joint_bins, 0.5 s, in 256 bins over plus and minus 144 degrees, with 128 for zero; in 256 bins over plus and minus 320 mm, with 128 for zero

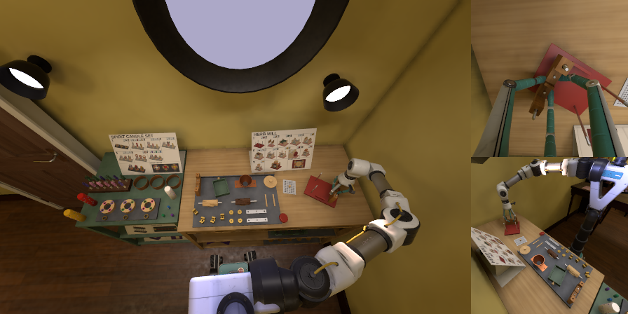R joints 76 74 -106 55 -79 64 104, 453 -671 72, -3 -4 -100, 56 82 -5, 30, tips 0 -15 202, 20 15 202, -19 15 202. Torso joints 521. Base. Camera 44 -20 1183, 54 -4 -84, -8 -100 -1

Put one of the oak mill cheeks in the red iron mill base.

128 128 128 128 128 128 128 21 128 128 128 127 125 127 128 125 126 128 128 128 128
